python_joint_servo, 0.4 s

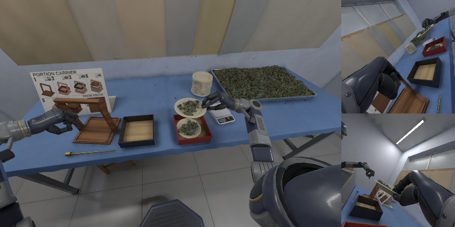R joints 60 43 -41 63 130 -96 -76, 489 -262 984, 19 89 -42, 19 39 90, 0, tips 15 36 124, 24 48 125, 6 48 124, -10 43 56, -22 42 51. L joints 65 45 -36 86 94 -90 -56, 496 301 974, 30 -44 -85, -48 70 -53, 0, tips 21 -44 80, 17 -48 125, 6 -43 74, -10 -40 66, -22 -39 60. Torso joints 522. Base. Head -12 47. Camera 110 -15 1383, 67 -14 -73, -21 -98 0
right.servo_j([1.042, 0.754, -0.722, 1.094, 2.270, -1.677, -1.326])
right.gripper.move(0.000)
right.move_thumb(0.015, 0.036, 0.124)
right.move_index(0.024, 0.048, 0.125)
right.move_middle(0.006, 0.048, 0.124)
right.move_ring(-0.010, 0.043, 0.056)
right.move_little(-0.022, 0.042, 0.051)
left.servo_j([1.128, 0.789, -0.628, 1.499, 1.648, -1.569, -0.978])
left.gripper.move(0.000)
left.move_thumb(0.021, -0.044, 0.080)
left.move_index(0.017, -0.048, 0.125)
left.move_middle(0.006, -0.043, 0.074)
left.move_ring(-0.010, -0.040, 0.066)
left.move_little(-0.022, -0.039, 0.060)
torso.move(0.522)
base.move(0.000, 0.000, 0.000)
head.move(-0.209, 0.819)

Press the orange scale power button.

right.servo_j([1.041, 0.756, -0.721, 1.089, 2.272, -1.679, -1.327])
right.move_thumb(0.017, 0.048, 0.120)
right.move_index(0.023, 0.046, 0.125)
right.move_middle(0.005, 0.042, 0.121)
right.move_ring(-0.011, 0.042, 0.056)
left.servo_j([1.127, 0.789, -0.629, 1.501, 1.646, -1.568, -0.976])
left.move_index(0.017, -0.047, 0.125)
left.move_ring(-0.010, -0.040, 0.067)
left.move_little(-0.022, -0.038, 0.060)
base.move(-0.013, 0.070, -0.029)
